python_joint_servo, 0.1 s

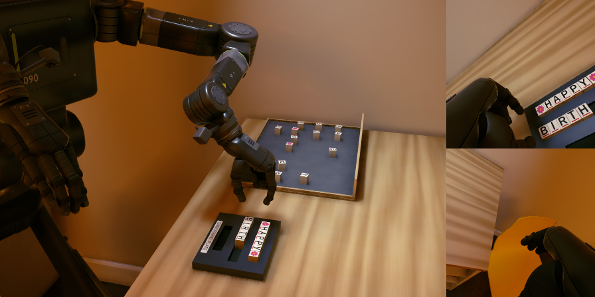R joints 81 68 -66 131 -116 86 -119, 413 -251 244, 0 0 -100, 100 0 0, 96, tips 15 -12 123, 21 106 124, 4 106 125, -13 107 122, -28 104 102. L joints 78 37 -94 106 39 -86 98, 507 157 77, 0 1 -100, -92 -40 0, 21, tips 15 -22 124, 15 -73 125, 6 -43 73, -10 -41 65, -22 -39 59. Torso joints 307. Base. Camera 1027 -663 619, -54 74 -41, 81 59 0
right.servo_j([1.410, 1.181, -1.147, 2.292, -2.030, 1.495, -2.080])
right.gripper.move(0.096)
right.move_thumb(0.015, -0.012, 0.123)
right.move_index(0.021, 0.106, 0.124)
right.move_middle(0.004, 0.106, 0.125)
right.move_ring(-0.013, 0.107, 0.122)
right.move_little(-0.028, 0.104, 0.102)
left.servo_j([1.366, 0.640, -1.641, 1.844, 0.679, -1.498, 1.708])
left.gripper.move(0.021)
left.move_thumb(0.015, -0.022, 0.124)
left.move_index(0.015, -0.073, 0.125)
left.move_middle(0.006, -0.043, 0.073)
left.move_ring(-0.010, -0.041, 0.065)
left.move_little(-0.022, -0.039, 0.059)
torso.move(0.307)
base.move(0.000, 0.000, 0.000)

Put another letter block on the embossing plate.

left.servo_j([1.364, 0.815, -1.649, 1.931, 0.669, -1.433, 1.662])
left.move_middle(0.006, -0.044, 0.073)
left.move_ring(-0.010, -0.040, 0.065)
left.move_little(-0.021, -0.039, 0.059)
